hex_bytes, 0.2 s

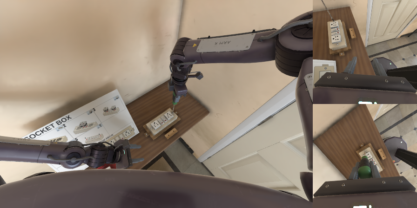R 100 563 411, 0 100 0, 20 0 -98, 29. L -79 659 155, 64 74 21, 27 4 -96, 49. Base. Head 4 57. Camera 771, 0 84 55, 100 0 0

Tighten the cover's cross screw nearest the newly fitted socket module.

7F97FE8237FA800A8EFFF8008008008008008008D0800800800800800
